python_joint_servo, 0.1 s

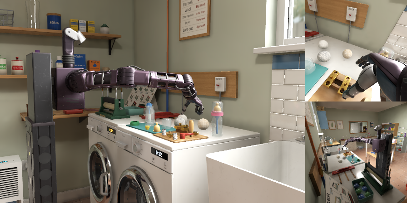R joints 105 71 -115 57 139 -57 -21, 533 -456 973, 1 47 -88, 100 -1 0, 78, tips 13 -6 104, 18 84 105, 4 85 105, -10 85 102, -24 84 88. Torso joints 617. Base. Camera -344 -1572 1157, 51 86 -9, 86 -51 0
arm.servo_j([1.833, 1.243, -2.006, 0.986, 2.427, -0.986, -0.359])
arm.gripper.move(0.078)
arm.move_thumb(0.013, -0.006, 0.104)
arm.move_index(0.018, 0.084, 0.105)
arm.move_middle(0.004, 0.085, 0.105)
arm.move_ring(-0.010, 0.085, 0.102)
arm.move_little(-0.024, 0.084, 0.088)
torso.move(0.617)
base.move(0.000, 0.000, 0.000)

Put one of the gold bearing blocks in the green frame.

arm.servo_j([1.827, 1.241, -2.004, 0.975, 2.435, -0.991, -0.368])
arm.move_index(0.018, 0.084, 0.106)
arm.move_ring(-0.010, 0.084, 0.102)
